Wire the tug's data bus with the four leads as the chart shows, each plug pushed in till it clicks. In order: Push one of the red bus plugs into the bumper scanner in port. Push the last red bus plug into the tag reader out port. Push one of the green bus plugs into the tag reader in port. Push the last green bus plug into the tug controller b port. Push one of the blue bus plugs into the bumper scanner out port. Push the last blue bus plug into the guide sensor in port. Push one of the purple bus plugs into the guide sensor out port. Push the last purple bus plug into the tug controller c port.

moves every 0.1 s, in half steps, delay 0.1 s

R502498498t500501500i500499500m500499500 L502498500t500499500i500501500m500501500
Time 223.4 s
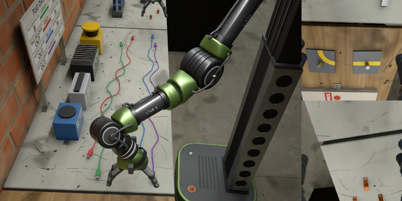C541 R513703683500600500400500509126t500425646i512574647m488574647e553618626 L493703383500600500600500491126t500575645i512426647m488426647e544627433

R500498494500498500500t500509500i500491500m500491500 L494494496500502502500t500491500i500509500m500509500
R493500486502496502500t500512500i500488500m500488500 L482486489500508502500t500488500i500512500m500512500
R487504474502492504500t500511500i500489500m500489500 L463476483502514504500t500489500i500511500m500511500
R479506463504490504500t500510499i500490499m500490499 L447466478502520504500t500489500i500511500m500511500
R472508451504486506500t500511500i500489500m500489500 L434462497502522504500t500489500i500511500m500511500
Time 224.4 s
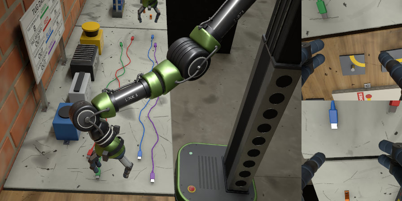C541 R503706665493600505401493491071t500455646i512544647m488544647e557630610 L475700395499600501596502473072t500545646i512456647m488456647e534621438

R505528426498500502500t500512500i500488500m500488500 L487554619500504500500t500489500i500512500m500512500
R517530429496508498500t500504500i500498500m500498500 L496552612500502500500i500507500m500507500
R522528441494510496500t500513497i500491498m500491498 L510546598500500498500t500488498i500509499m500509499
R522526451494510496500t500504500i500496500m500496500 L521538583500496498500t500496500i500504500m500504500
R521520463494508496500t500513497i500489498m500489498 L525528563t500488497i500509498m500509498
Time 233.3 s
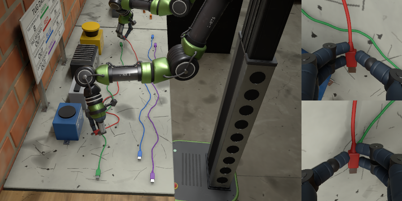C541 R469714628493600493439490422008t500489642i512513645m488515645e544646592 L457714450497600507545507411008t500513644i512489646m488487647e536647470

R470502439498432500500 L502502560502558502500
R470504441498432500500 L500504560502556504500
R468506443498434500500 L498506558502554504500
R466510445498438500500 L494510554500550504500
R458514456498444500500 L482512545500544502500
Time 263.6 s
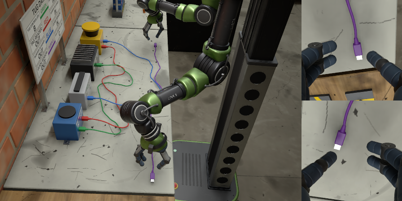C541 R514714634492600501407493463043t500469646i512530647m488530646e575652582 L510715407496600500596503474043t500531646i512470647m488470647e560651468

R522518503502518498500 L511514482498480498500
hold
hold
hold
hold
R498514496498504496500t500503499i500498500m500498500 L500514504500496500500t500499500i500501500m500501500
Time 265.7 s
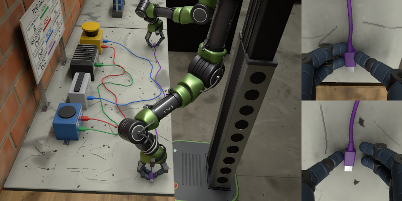C541 R514726632500600500402500478020t500481645i512518646m488519647e570651585 L510726406500600500600500490009t500511642i512486645m488485645e555651463

Rt500504500i500495500m500495500
Rt500504500i500495500m500495500
Rt500502500i500499500m500495500
Rt500499500m500495500
Rt500501499i500498499m500499499
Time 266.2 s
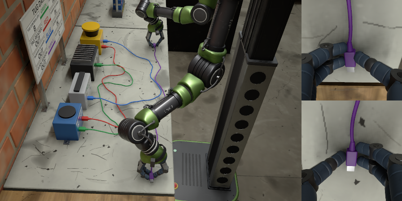C541 R514726632500600500402500478013t500484646i512515647m488513647e570651585 L510726406500600500600500490009t500511642i512486645m488485645e555651463

Rt500511496i500491497m500493497
Rt500520491i500485494m500486494
Rt500525487i500480491m500481491
Rt500523488
hold
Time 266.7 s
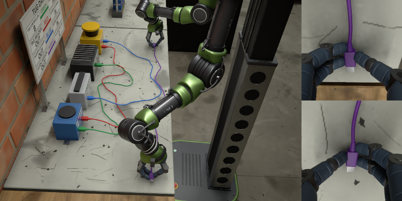C541 R514726632500600500402500478008t500487644i512513646m488512646e570651585 L510726406500600500600500490008t500511642i512486645m488486645e555651463

Rt500521490m500480491
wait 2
R502490500500494500500 L502488502500506500500
R502476500500488504500 L502476504500512502500
R498454496502480506500 L497456514500520504500t500487494i500513495m500515494
R494436492502474510500 L489446528500524504500t500491497i500510497m500511496
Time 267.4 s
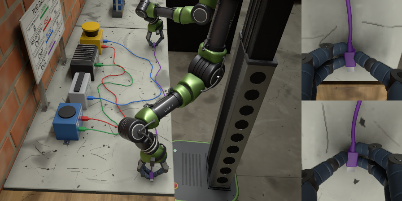C541 R514725632499600500403499475008t500487644i512513646m488512646e571652585 L510725406500600500599500487008t500511642i512486645m488486645e556651464

R485424481502466512500 L476450559500532506500
R475420471502462512500 L465460587500538506500
R462428457500458510500 L454474614500544508500t500489496i500510496m500511496
R450440448500456510500 L449480626502546508500t500486494i500512495m500513495
R443456436500454506500 L447486634502546508500t500484492i500514494m500515494
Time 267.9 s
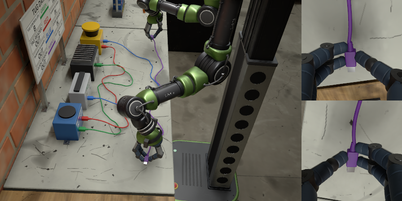C541 R509708626491600500414492449008t500487644i512513646m488512646e577652581 L503715423495600501592505460009t500512643i512486645m488486645e565652472

R439468432500456504500 L449490636502548508500t500483491i500515493m500516493
R437476428500456502500 L449492636502548508500t500482491i500516493m500517493
R437484426498458500500 L449492636504550508500
R435490427498458500500 L447492636504550506500
R435494427498458498500 L447492636504550504500
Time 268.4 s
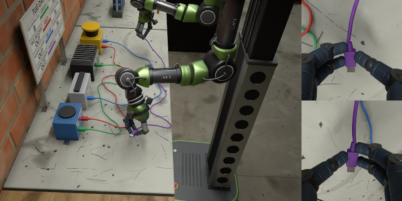C541 R495702611489599497436491424008t500487644i512513646m488512646e573652583 L491713452491600504571509430008t500512642i512486645m488486645e569652473

R433498429498458498500 L445492636502548504500
R433500429498458498500 L445492636502546502500
R431502429498458500500 L443492634502546502500
R433506429498458500500 L441494634502546500500
R431510433498458498500 L439494635502546500500
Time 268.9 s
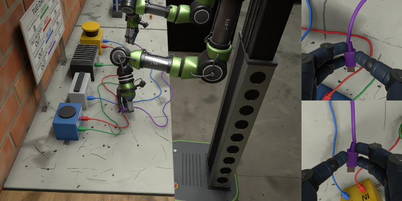C541 R480702595492600494463491408008t500487644i512513646m488512646e563651582 L479711482492599507542510410008t500512642i512486645m488486645e559651474

R429514437498458498500 L435492633500544498500
R426522443498460498500 L431492629500544498500
R424532449500462500500 L425496621500542498500
R426546461500464500500t500520491m500479490 L422510601500540498500
R429554473500464500500 L421524575500538500500
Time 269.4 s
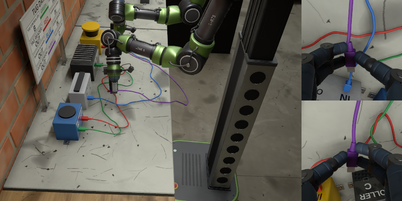C541 R463707582497600491492491401008t500487644i512513646m488512646e548648579 L464711510497600509510509401008t500512642i512486645m488486645e539647486

R439554484498468500500 L430534545500534500500
R448546492498472500500 L443536522502528500500
R464532497498480500500 L462528508502522500500
R476518499500484500500 L476518501500518500500
Lt500485494i500515494m500516494
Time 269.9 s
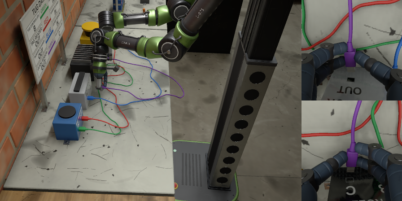C541 R451718579500599490514490401008t500487644i512512646m488512646e538644578 L450718518500600509488509401008t500512642i512486645m488486645e528642492

Lt500490497i500511496m500512496
R502500500
Lt500489496
Lt500488495i500510496
R500498500 L500500500
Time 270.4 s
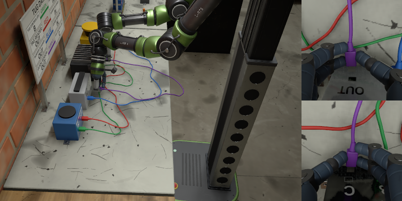C541 R450718579500600490516490402008t500487644i512512646m488512646e537644578 L449718518500600509484509402009t500513644i512487645m488486646e527641492

R494496502 L492498500496502502500
R486494503498498500500 L484494501492504504500
R484494503 L482494501
R484496503 L484496501
R486496501 L486498501
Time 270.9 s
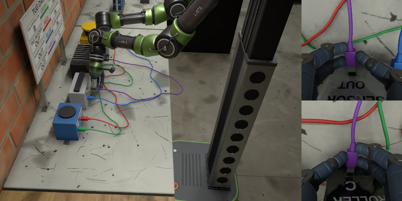C541 R447718580500599489517490402008t500487644i512512646m488512646e535643578 L446718518498600505482505402009t500513643i512486645m488486646e525640494

R488496500 L488498498
R490498498500502500500 L490498498
R490496498500504500500 L490496500
R486496499500506502500 L486496501t500486493i500512495m500513494
R482496501500506502500 L480496501t500483492i500514494m500515493
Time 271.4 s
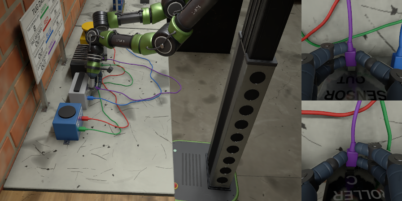C541 R445718580501599489515489402008t500487644i512512646m488512646e531641578 L444718518499600505482505402009t500513643i512486645m488486646e522638495

R478496501500504504500 L476496499t500481491i500516493m500517492
R474494501 L472494501t500482491
R472494501 L472494501t500482491i500517493m500518492
R468492501 L468492501t500481490i500517493m500517492
R464492499t500522489m500481491 L462494502
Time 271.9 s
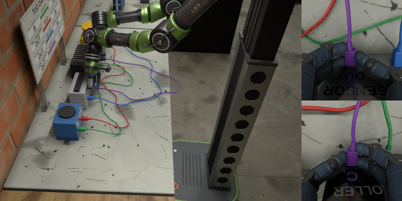C541 R444718580500599489514489402008t500487644i512513646m488512646e528639577 L443718518500600505482505402008t500512643i512486645m488486646e518635496

R460492500 L458492502
R460492500
hold
hold
hold
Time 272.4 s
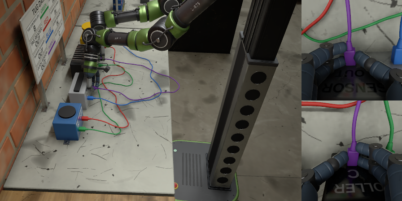C541 R443718580501599489514489402008t500488644i512514646m488513647e526638577 L442718518500600505482505402008t500511643i512485645m488486646e516634497

R482496499 L480496503
R494500498500502502500t500516492i500485494m500485493 L494500502t500486493i500513495m500513495
R498500498t500506498i500495498m500495498 L498502502t500495498i500505499m500505499
R500500498t500499500i500501500m500501500 L500502502t500501500i500499500m500499500
Rt500498500i500502500m500502500 L500498500t500502500i500498500m500498500
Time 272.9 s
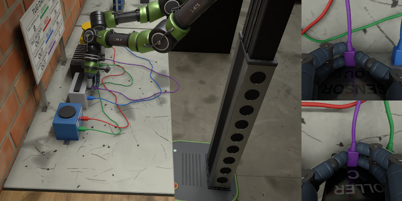C541 R443718580501599490514490402010t500487644i512514647m488514647e528639577 L442718518499600505482505402010t500512643i512485646m488485646e519636495

R500494498t500497500i500503500m500503500 L500496500t500503500i500496500m500497500
R504484498t500496500i500504500m500504500 L504484500t500504500i500496500m500496500
R512472498500500500500t500490501i500508500m500509500 L512472500t500508501i500494500m500494500
R530460497m500510500 L528460499t500510502
R548456498t500495501i500504500m500505500 L546454498t500510502i500496500m500495500
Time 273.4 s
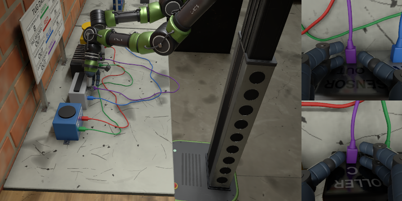C541 R444714580500599489514490401027t500478645i512522647m488522647e532641578 L443715518498600505483505402024t500520644i512478646m488479646e523639494

R562458498500500502500t500491501i500508500m500508500 L564458497t500511502i500492501m500491501
R568464499 L570464497
R572472497500500502500 L572472499t500505500
R572476497t500497500 L572476497i500497500m500497500
R572480497 L572478497
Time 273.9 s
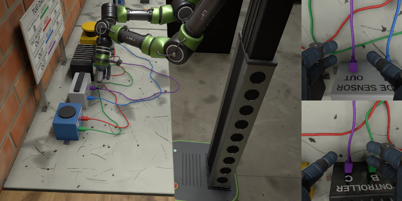C541 R459707580499599490514490401043t500469646i512530647m488530647e547647579 L457707518498600505482505402043t500531645i512471647m488471647e536646489

R570480499500500500500 L572480497
R562484498500500502500 L562482498
R550488498 L548486498
R530492499 L530492499
hold
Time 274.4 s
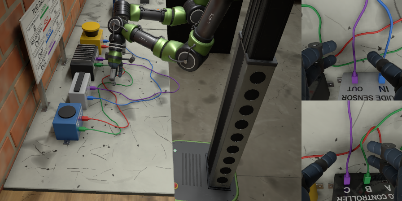C541 R471704579498599490514490401044t500469646i512530647m488530647e560650580 L469703517498600505482505402044t500531645i512470647m488470647e546649485

hold
hold
hold
hold
hold
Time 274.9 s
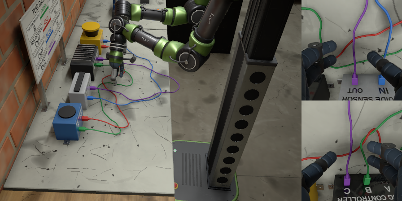C541 R471704579498599490514490401044t500469646i512530647m488530647e560650580 L469704517498600505482505402044t500531645i512470647m488470647e546649485

hold
hold
hold
hold
hold
hold
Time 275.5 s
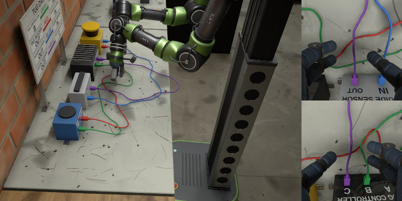C541 R471704579498599490514490401044t500469646i512530647m488530647e560650580 L470704517498600505482505402044t500531645i512470647m488470647e546649485

hold
hold
hold
hold
hold
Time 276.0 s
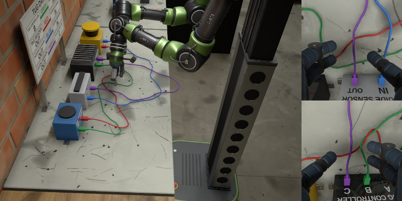C541 R471704579498599490514490401044t500469646i512530647m488530647e560650580 L470704517498600505482505402044t500531645i512470647m488470647e546649485

done
